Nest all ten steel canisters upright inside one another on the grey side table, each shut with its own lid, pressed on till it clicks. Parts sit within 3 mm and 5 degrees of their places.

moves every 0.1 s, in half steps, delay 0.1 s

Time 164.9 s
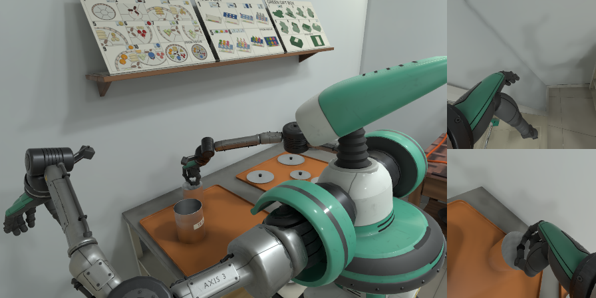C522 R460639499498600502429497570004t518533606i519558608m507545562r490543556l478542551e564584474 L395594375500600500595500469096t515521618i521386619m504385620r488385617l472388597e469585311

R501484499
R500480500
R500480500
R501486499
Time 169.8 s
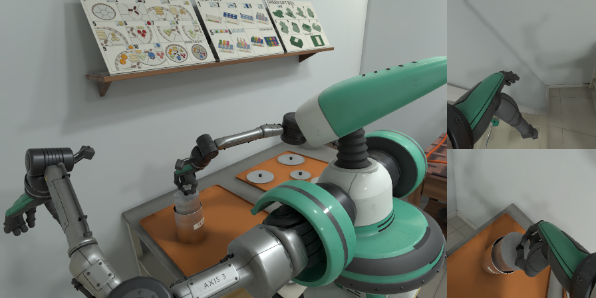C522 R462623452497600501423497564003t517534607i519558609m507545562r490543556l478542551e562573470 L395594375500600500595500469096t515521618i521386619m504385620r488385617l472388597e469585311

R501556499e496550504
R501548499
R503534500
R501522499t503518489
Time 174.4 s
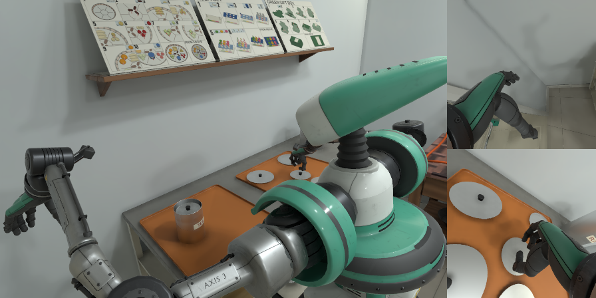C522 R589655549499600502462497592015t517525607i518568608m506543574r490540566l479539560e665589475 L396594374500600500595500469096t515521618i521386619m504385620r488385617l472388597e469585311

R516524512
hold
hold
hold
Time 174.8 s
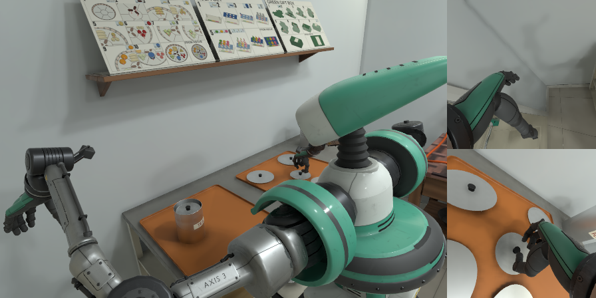C522 R592660551499600502462498593015t517525607i518568608m506543574r490540566l479539560e665589475 L396594374500600500595500469096t515521618i521386619m504385620r488385617l472388597e469585311

hold
R500500500
hold
R499502499
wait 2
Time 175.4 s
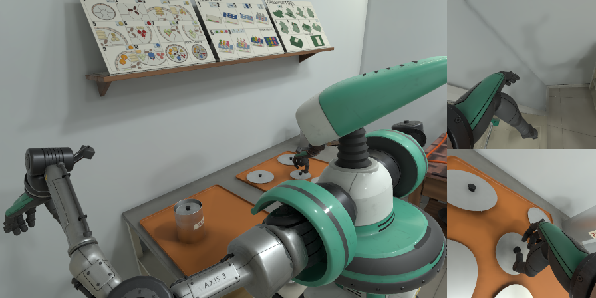C522 R592660551499600502463497593015t517525607i518568608m506543574r490540566l479539560e665590475 L396594374500600500595500469096t515521618i521386619m504385620r488385617l472388597e469585311

hold
R503504500
R504512498
R504516498
R500518500
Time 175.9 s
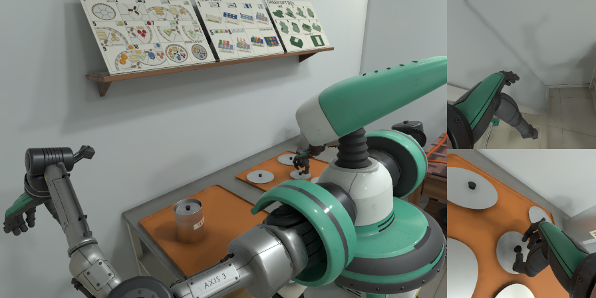C522 R593661551499600502462497593015t517525607i518568608m506543574r490540566l479539560e665590475 L396594374500600500595500469096t515521618i521386619m504385620r488385617l472388597e469585311

R500512500
hold
hold
hold
R500504500t500505500i500495500
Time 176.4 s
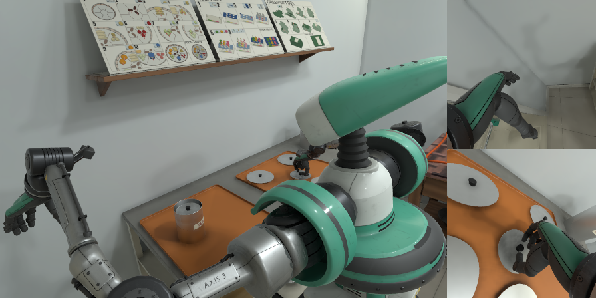C522 R593664551499600502463497593015t517525607i518568608m506543574r490540566l479539560e665590476 L396594374500600500595500469096t515521618i521386619m504385620r488385617l472388597e469585311

R500508500
Ri500495500
R500502500i500495500
Rt501501500i501495500
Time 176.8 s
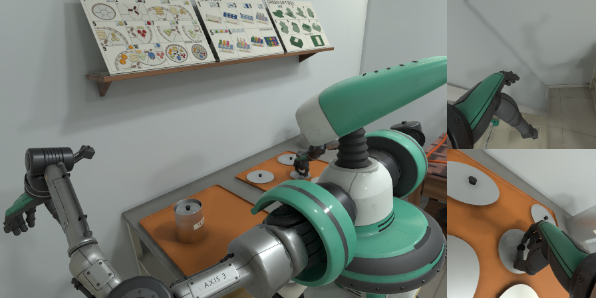C522 R593665551499600502462497593008t517530607i518564608m506543574r490540566l479539560e665590476 L396594374500600500595500469096t515521618i521386619m504385620r488385617l472388597e469585311

Rt501502500i501495500m500501501
Ri500499500
Rt500501498i500497498m500501500l500500499
Rt500504497i501495496m500500497r500500497l500500497
Rt500506496i501492495
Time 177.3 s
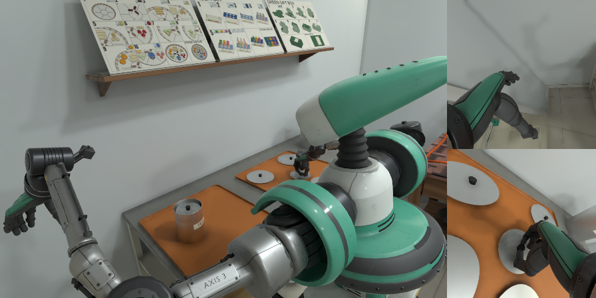C522 R593665551499600502462497593006t518531607i518561608m506544574r490540566l479540560e665590476 L396594374500600500595500469096t515521618i521386619m504385620r488385617l472388597e469585311

R499494499i501493497m500500497r500500497
R494470495t500506498i501492498m500500497r500500497l501500498
R484446488500498500500i501492497m500500497l501501498
R461442469500494500500m500500497r500500497l501501498
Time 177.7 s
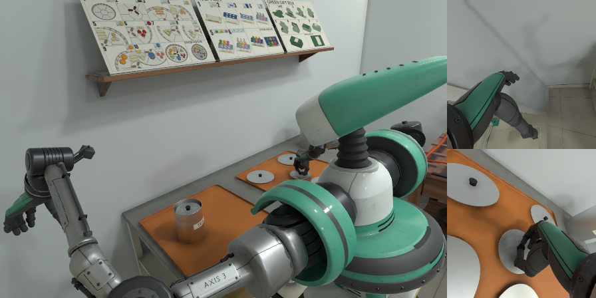C522 R592662551499600502463497593004t518533605i518559608m506544570r491540562l479540556e665590476 L396594375500600500595500469096t515521618i521386619m504385620r488385617l472388597e469585311

R437450450500492500500t501506497m500500497r500500497l500500498
R423462442500490500500
R420472439500490500500m500500497r499501497l500500498
R418478438500492500500e471494528
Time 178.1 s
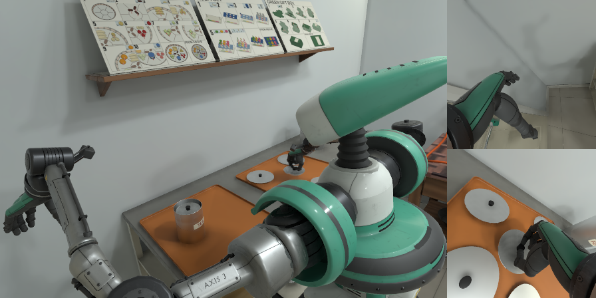C522 R580652541499600503457497590004t518533606i518559608m506544567r491540559l479540554e664589477 L396594374500600500595500469096t515521618i521386619m504385620r488385617l472388597e469585311

R417480437500492500500
R417478437500490500500t500506497m500501498r500501499l500501499
R418482435499490499500
R418480438499492499500
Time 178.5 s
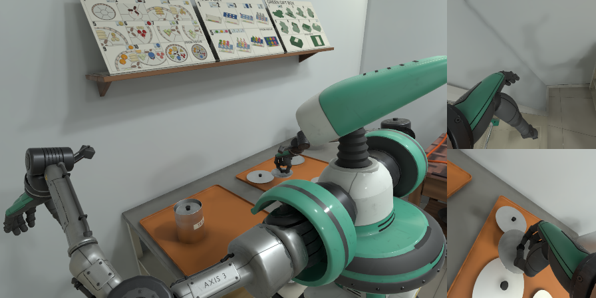C522 R562647528499600503451497587004t518533606i518559608m506544564r490541557l479541552e656588483 L396594374500600500595500469096t515521618i521386619m504385620r488385617l472388597e469585311

R418482438499492501500r500502499l500501499
R418480435499490501500e436486531
R418480435500490500500e429486530
R418478438500490500500e422490526
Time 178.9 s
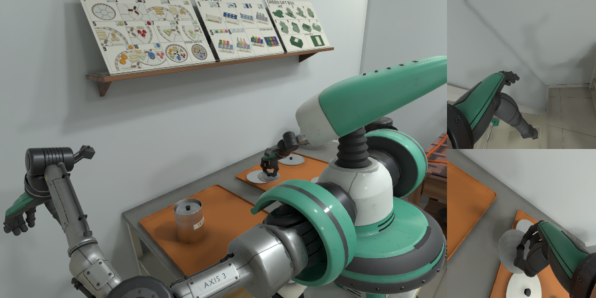C522 R544643514498600502446497584004t518533606i518559608m506545563r490543556l478542551e643587490 L396594375500600500595500469096t515521618i521386619m504385620r488385617l472388597e469585311

R418482438500490500500
R417480437500492500500
R418480435500492500500
R420480437500490500500
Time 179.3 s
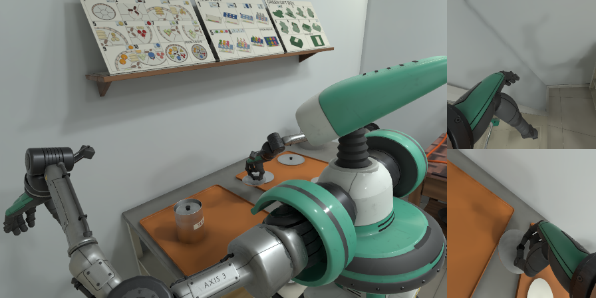C522 R525639500499600502440497580004t518533606i518559608m506545563r490543556l478542551e625585495 L396594374500600500595500469096t515521618i521386619m504385620r488385617l472388597e469585311

R418480438499490501500
R417480437499492501500
R420480437500492500500
R420478437501490501500e411484481
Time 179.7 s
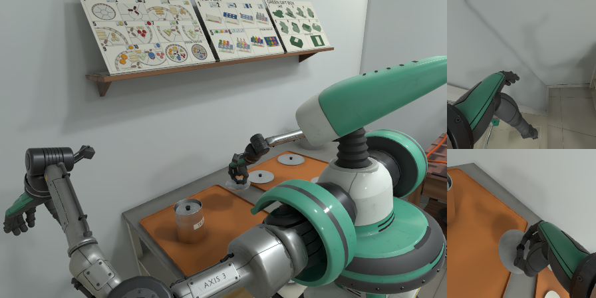C522 R507635486499600502435498576004t518533606i518559608m506545563r490543556l478542551e606583495 L396594374500600500595500469096t515521618i521386619m504385620r488385617l472388597e469585311

R420478437501490501500e413484474
R420480437499492501500e417490469
R417480437499492501500
R420482437500490500500
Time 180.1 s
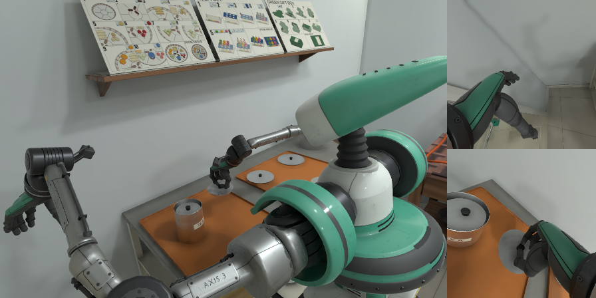C522 R489630473498600502430498571004t518533606i518559608m506545563r490543556l478542551e586580489 L395594374500600500595500469096t515521618i521386619m504385620r488385617l472388597e469585311

R418480438501490501500
R417484437500492503500
R421492438500492503500
R442508454500492503500
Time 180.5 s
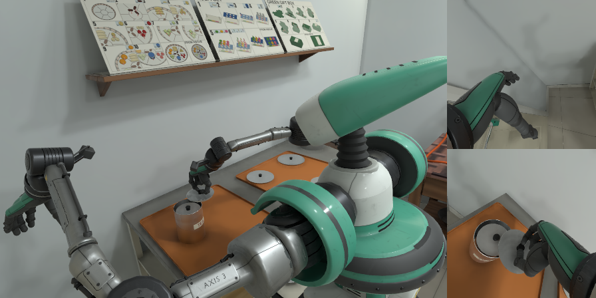C522 R471627459499600502425498567004t518533606i518559608m506545563r490543556l478542551e568579478 L395594374500600500595500469096t515521618i521386619m504385620r488385617l472388597e469585311

R464522472
R483518489
hold
hold
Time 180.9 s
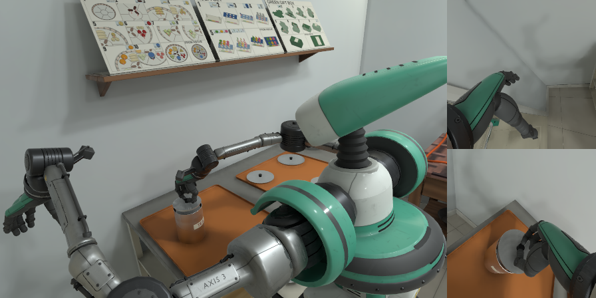C522 R462630451498600502423497564004t518533606i518559608m506545563r490543556l478542551e560581470 L395594374500600500595500469096t515521618i521386619m504385620r488385617l472388597e469585311

Rt499506497i502492495
hold
hold
R501506501t500510495i502488493r499500501
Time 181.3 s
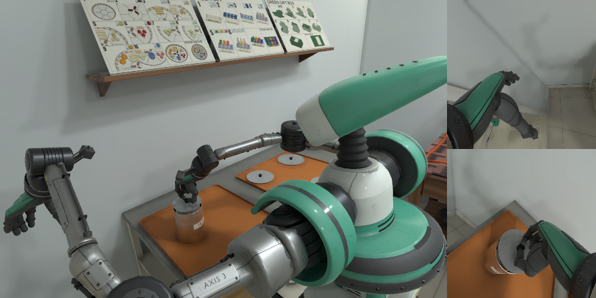C522 R462630452497600502423497564004t517533606i519559608m506545563r490543556l478542551e560581470 L396594374500600500595500469096t515521618i521386619m504385620r488385617l472388597e469585311

R501512501t501516491i503483489
R501518501
R500522500t502517491i504482489r500500499
R500522500
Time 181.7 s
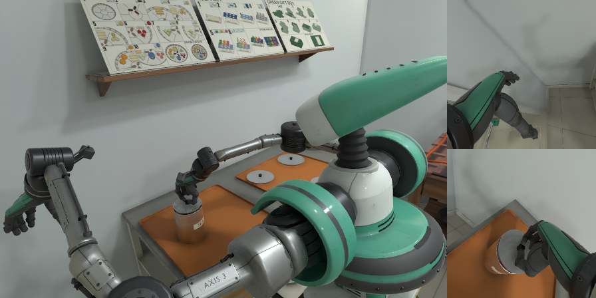C522 R462632452497600502423497564003t517533606i518559608m506545563r490543557l478542551e561582471 L396594374500600500595500469096t515521618i521386619m504385620r488385617l472388597e469585311

R500518500
R501524501500500497500
R500530500
Rt503518491
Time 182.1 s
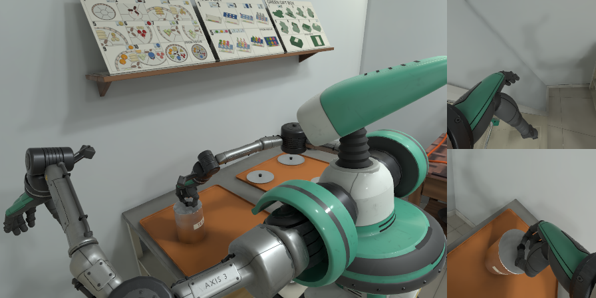C522 R462634452497600502423496564003t517533606i518559607m506545563r490543556l478542551e560583470 L396594374500600500595500469096t515521618i521386619m504385620r488385617l472388597e469585311

hold
hold
R500512503
R500498503
R500492500
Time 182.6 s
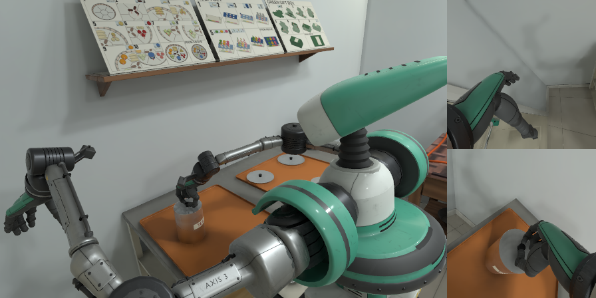C522 R462634452497600502423496564003t517533605i518559607m506545563r490543556l478542551e560583470 L396594374500600500595500469096t515521618i521386619m504385620r488385617l472388597e469585311

R500490500500500500500
R500488500
R501484501
R500482500
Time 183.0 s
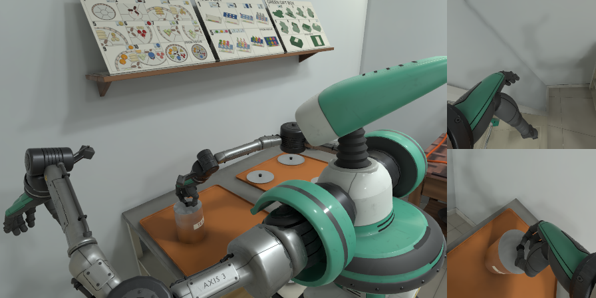C522 R462633452498600502423497564003t517533606i518558608m506545563r490543556l478542551e560582470 L395594375500600500595500469096t515521618i521386619m504385620r488385617l472388597e469585311

R500478500
R501482499
hold
hold
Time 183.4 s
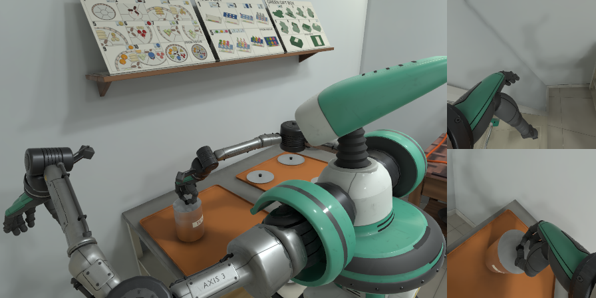C522 R462631452498600502423497564003t517533607i518558609m506545563r490543556l478542551e560581470 L395594375500600500595500469096t515521618i521386619m504385620r488385617l472388597e469585311

hold
hold
hold
hold
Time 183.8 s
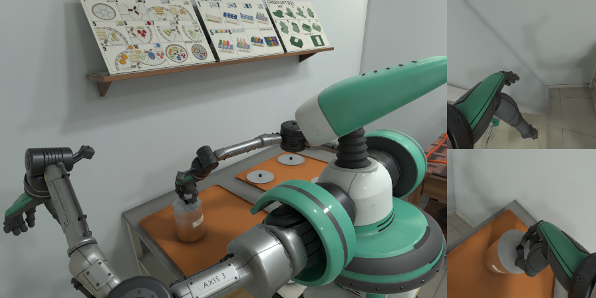C522 R462631452498600502423497564003t517533607i518558609m506545563r490543556l478542551e560581470 L395594375500600500595500469096t515521618i521386619m504385620r488385617l472388597e469585311

hold
hold
R503482500
R504470504500502500500
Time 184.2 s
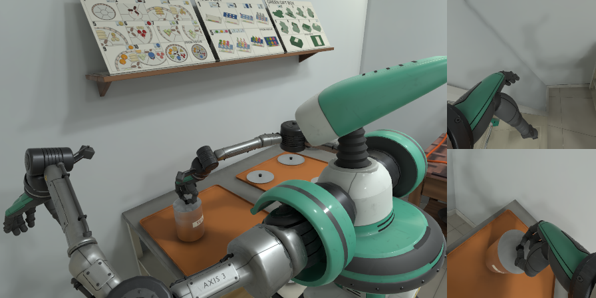C522 R462631452498600502423497564003t517533607i518558609m506545563r490543556l478542551e560581470 L395594375500600500595500469096t515521618i521386619m504385620r488385617l472388597e469585311

R512454514500504500500
R521450525500506500500
R531452540500506500500
R539456552500508500500t502515491i503485490
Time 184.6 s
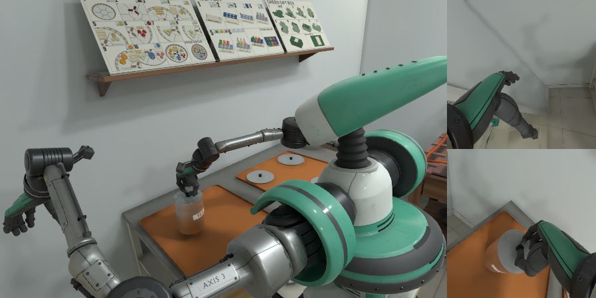C522 R464623455498600502425497566003t517533607i518558609m506545563r490543556l478542551e563577472 L395594374500600500595500469096t515521618i521386619m504385620r488385617l472388597e469585311

R545458561500510500500
R548462563499510501500t502513491i503486490m500500501r500500501l501499501
R549464565499508499500
R549466567499508499500t502515491i502485490
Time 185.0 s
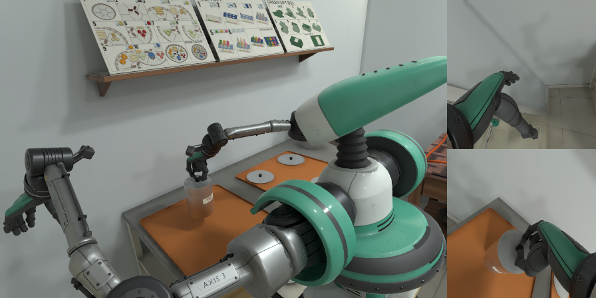C522 R473615468497600502429497571003t517533607i519558609m506545563r490543556l478542551e572574480 L395594375500600500595500469096t515521618i521386619m504385620r488385617l472388597e469585311

R549468567500510500500
R549468567500510500500t501516490i503484489
R549466567500510500500
R551466566500510500500t502517489i503483488
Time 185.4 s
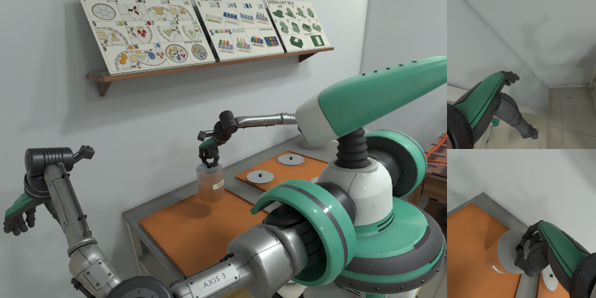C522 R483609483498600501434497575003t517533607i519558609m506545564r490543557l479541552e583572486 L395594375500600500595500469096t515521618i521386619m504385620r488385617l472388597e469585311

R551468566500510500500
R549468565499508499500t502518488i503482487m500500499r500501499l500501499
R548466566499508499500
R548466566500510500500
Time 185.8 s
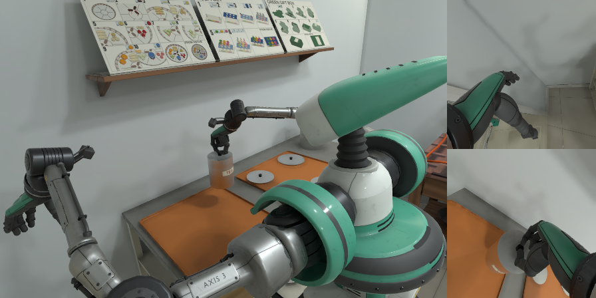C522 R494604497498600501440498580003t517533607i518558609m506545564r490543557l479541552e594571490 L395594375500600500595500469096t515521618i521386619m504385620r488385617l472388597e469585311

R549468565500510500500
R551468566500510500500
R549466567500510500500
R548466566500510500500
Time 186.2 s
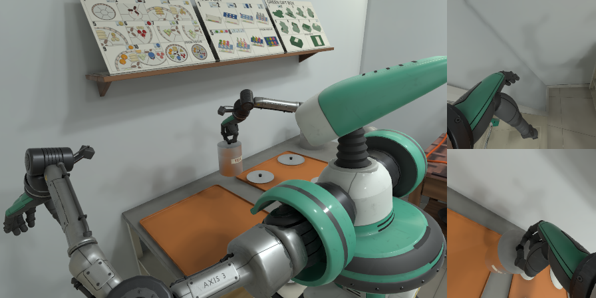C522 R505598512498600501446498584003t517533607i518558609m506545563r490543556l478542551e603570492 L395594375500600500595500469096t515521618i521386619m504385620r488385617l472388597e469585311

R549466565500510500500
R549466565500508500500
R549468565500508500500
R549468565500510500500
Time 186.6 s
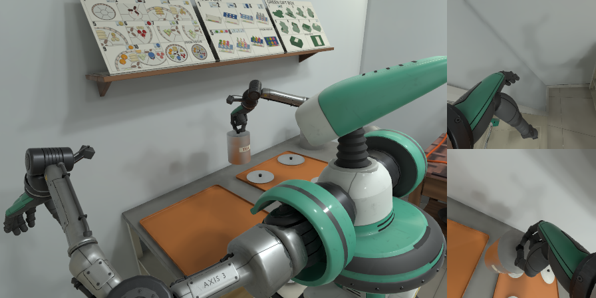C522 R515592527498600500452499588003t517533607i518558609m506545563r490543556l478542551e609569493 L395594375500600500595500469096t515521618i521386619m504385620r488385617l472388597e469585311

R548466566500510500500
R548466566500510500500
R549468565501510501500
R549468565501510501500
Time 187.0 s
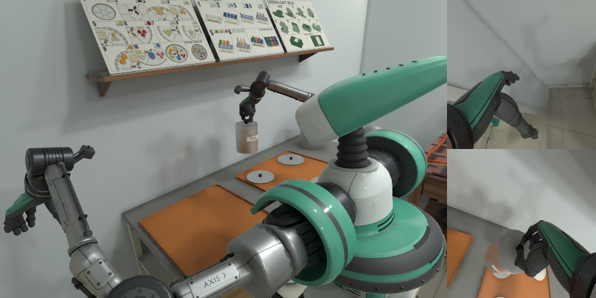C522 R526586542498600500459500591003t517533607i518558609m506545563r490543556l478542551e612568493 L395594375500600500595500469096t515521618i521386619m504385620r488385617l472388597e469585311

R551466566500510500500
R549466565500510500500
R548468563501508499500
R546470562501508499500
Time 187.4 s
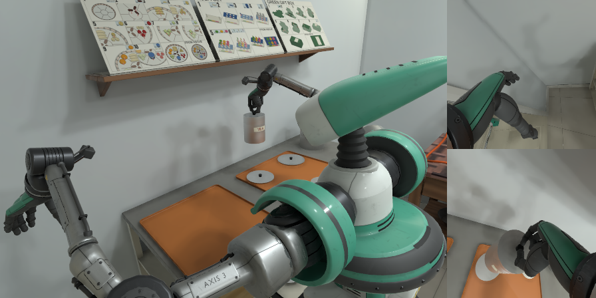C522 R537580557498600499466500594003t517533607i518558609m506545563r490543556l478542551e612566492 L396594375500600500595500469096t515521618i521386619m504385620r488385617l472388597e469585311

R542476558501508501500
R536482550501508501500
R528492537
R521500525500504500500
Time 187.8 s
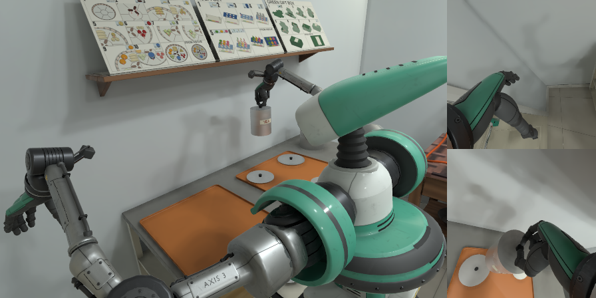C522 R546576570498600500471500596003t517533607i518558609m506545563r490543556l478542551e607563491 L396594375500600500595500469096t515521618i521386619m504385620r488385617l472388597e469585311

R510500512
R503496503503502500500
hold
R501494496
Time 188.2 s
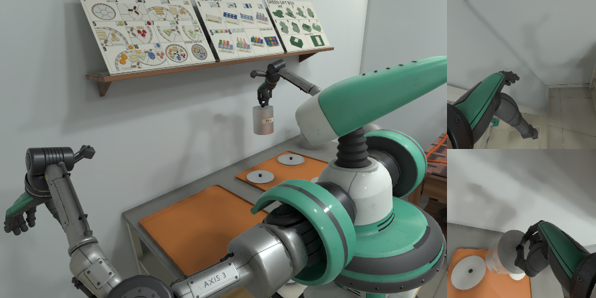C522 R549577574498600500473500596003t517533607i518558609m506545563r490543556l478542551e605563490 L395594375500600500595500469096t515521618i521386619m504385620r488385617l472388597e469585311

hold
hold
hold
hold
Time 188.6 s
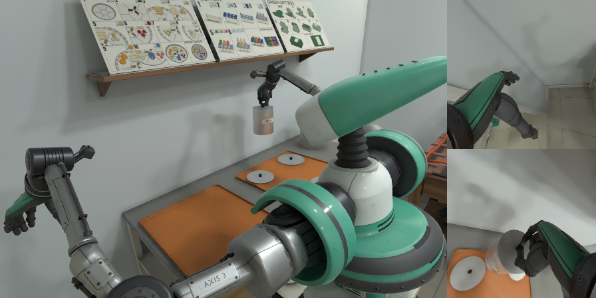C522 R549577574498600501473499596003t517533607i518558609m506545563r490543556l478542551e606563491 L396594375500600500595500469096t515521618i521386619m504385620r488385617l472388597e469585311

B500496500
B500490500
R504494498499500501500 B500482500
B500475500
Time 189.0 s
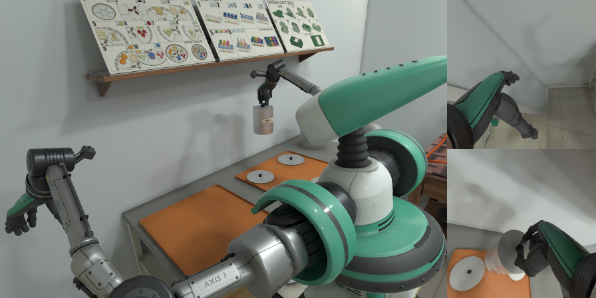C522 R549577575499600501473499596003t517533607i518558609m506545563r490543556l478542551e607563492 L396595375500600500595500469096t515521618i521386619m504385620r488385617l472388597e471585312

B500468500
B501462500
B501456500
B500451500
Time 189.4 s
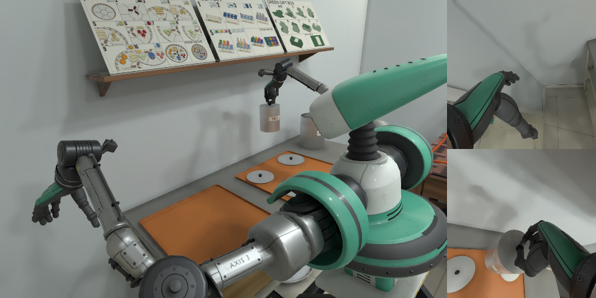C522 R560577584498600500473499596003t517533607i518558609m506545563r490543556l478542551e617563501 L407594385500600500595500469096t515521618i521386619m504385620r488385617l472388597e481585321

B500446500
B501442500
R506494500 B501439500
B500437500
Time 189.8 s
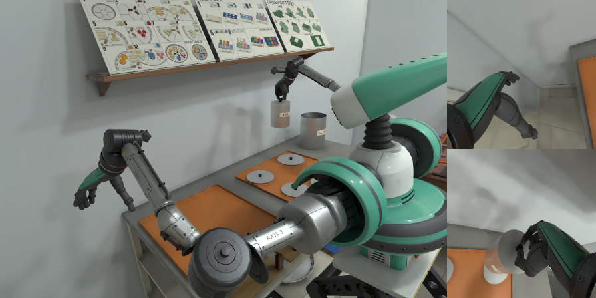C522 R578577599498600500473499596003t517533607i518558609m506545563r490543556l478542551e635563516 L425594400500600500595500469096t515521618i521386619m504385620r488385617l472388597e499585336

B500436500
B501436500
B501436500
B500438500
